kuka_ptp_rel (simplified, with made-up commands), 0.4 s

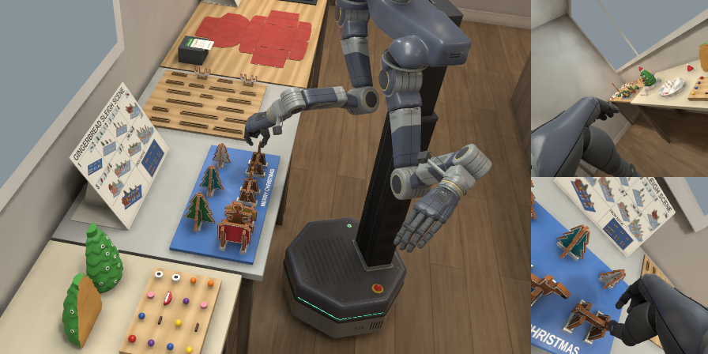R joints 92 -40 -115 86 -67 -82 40, 439 5 933, -8 -14 -99, 91 -42 -2, 10, tips 15 29 124, 15 65 125, 7 43 74, -10 40 66, -21 39 59. L joints 91 44 2 93 50 -90 -37, 233 699 1168, 39 27 -88, -73 -49 -48, 96, tips 15 12 123, 21 -106 124, 4 -106 125, -13 -107 122, -28 -104 102. Torso joints 674. Base. Camera 818 1495 2128, -20 -72 -66, -97 22 6

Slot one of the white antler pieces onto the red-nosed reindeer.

R: PTP_REL {A1 -5.50, A2 15.96, A3 9.28, A4 21.43, A5 23.89, A6 0.64, A7 -23.65}
R: GRIP(10.7)
L: PTP_REL {A1 -0.04, A2 0.07, A3 -0.03, A4 -0.29, A5 -0.05, A6 0.14, A7 -0.10}
